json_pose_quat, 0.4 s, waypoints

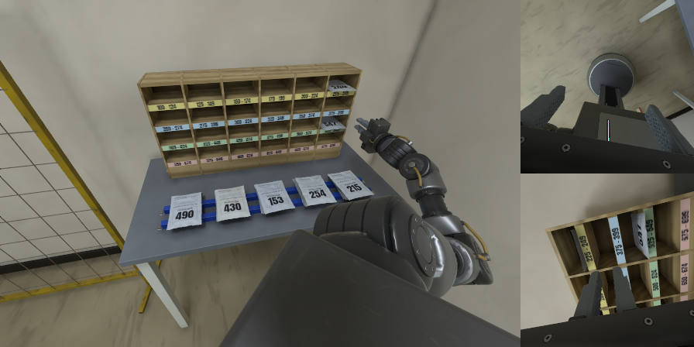R 197 -898 1039, 71 -70 0, 0 0 -100, 17. L 300 119 1289, 0 0 -100, 0 -100 0, 110. Base. Head -57 39. Camera 98 -72 1401, 43 -65 -63, -83 -55 0
{"right": {"position": [0.197, -0.898, 1.039], "rotation": [0.274, -0.273, 0.654, -0.651], "gripper": 0.017}, "left": {"position": [0.300, 0.119, 1.289], "rotation": [0.000, 1.000, 0.000, 0.000], "gripper": 0.110}, "base": [0.000, 0.000, 0.000], "head": [-0.986, 0.680]}

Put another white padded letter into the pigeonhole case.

{"right": {"position": [0.116, -0.813, 0.949], "rotation": [0.276, -0.274, 0.652, -0.651]}, "left": {"rotation": [0.001, 1.000, 0.000, 0.000]}}
